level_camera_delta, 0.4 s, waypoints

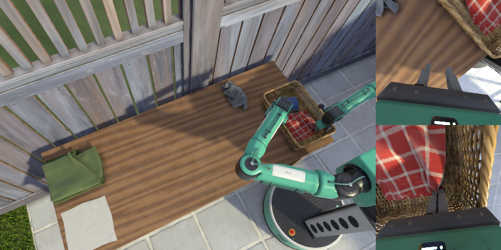R 817 1485 680, -1 100 -1, 90 1 43, 2. L 474 1325 637, 0 100 -1, 83 0 -56, 36. Base. Camera 2326, 1 90 43, 100 -1 0

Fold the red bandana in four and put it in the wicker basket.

R498484501500500500501 L499500500500501500500 B500500500
